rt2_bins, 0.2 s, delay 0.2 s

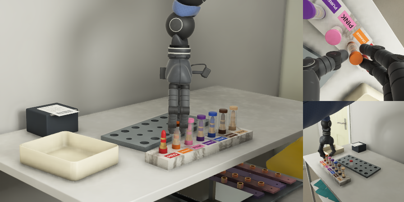R 635 100 93, -5 9 -99, -50 86 10, 20, tips 0 -21 176, 15 20 178, -15 21 178. Camera 67 1276 472, 47 -85 -24, -87 -49 2

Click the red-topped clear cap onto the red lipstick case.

0 128 128 135 128 128 128 216 128 128 128 128 128 128 128 128 128
